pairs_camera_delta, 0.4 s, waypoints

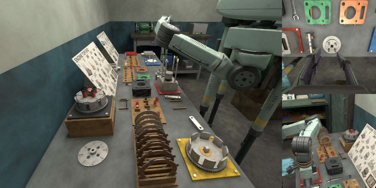R 167 -284 1036, -1 86 51, -9 -51 86, 48. Base. Camera 431, 1 -86 -51

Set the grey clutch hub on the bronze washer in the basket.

position x=+11 y=-1 z=+7 rotation rx=+0.4 ry=+0.1 rz=-0.3 | base forward=+0 left=+0 turn_left=+0.0
